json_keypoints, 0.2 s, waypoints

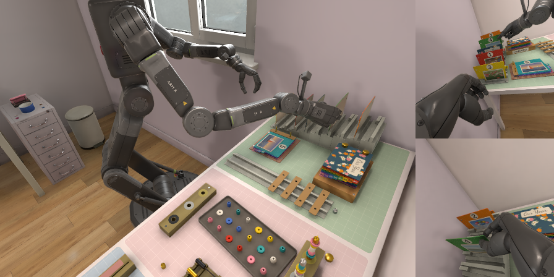R 650 -412 165, 81 40 -42, 42 -91 -6, 0, tips 15 41 123, 16 53 125, 6 44 68, -10 40 61, -21 39 55. L 492 -41 116, -6 -37 -93, -80 58 -18, 31, tips 15 -24 124, 21 -70 125, 4 -69 125, -12 -70 122, -28 -72 109. Base. Camera 1 -998 644, 21 77 -60, 95 -31 -7
{"right": {"points": [552.7, -460.2, 215.4, 645.9, -402.9, 165.3, 654.3, -421.0, 164.0], "thumb": [14.9, 41.3, 123.4], "index": [16.5, 53.1, 125.0], "middle": [6.5, 43.9, 68.4], "ring": [-9.7, 39.9, 60.7], "little": [-20.5, 39.2, 55.0]}, "left": {"points": [499.3, 3.5, 227.0, 471.2, -26.3, 111.3, 511.9, -55.7, 120.3], "thumb": [15.2, -23.7, 123.9], "index": [20.9, -69.9, 125.4], "middle": [4.2, -69.5, 125.1], "ring": [-12.5, -70.3, 121.6], "little": [-27.6, -72.4, 109.0]}, "base": [0.0, 0.0, 0.000]}

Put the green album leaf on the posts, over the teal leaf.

{"right": {"points": [528.1, -474.4, 231.7, 621.3, -417.0, 181.6, 629.7, -435.2, 180.3], "thumb": [16.8, 50.1, 120.5], "index": [18.5, 42.1, 121.0], "middle": [6.5, 43.9, 66.3], "ring": [-9.8, 40.9, 57.7], "little": [-20.5, 39.2, 53.0]}, "left": {"points": [499.3, 3.7, 227.0, 471.2, -26.1, 111.3, 511.8, -55.6, 120.3], "index": [20.9, -70.3, 125.1], "middle": [4.2, -69.9, 125.4], "little": [-27.5, -72.3, 109.0]}, "base": [-0.1, 0.0, 0.000]}
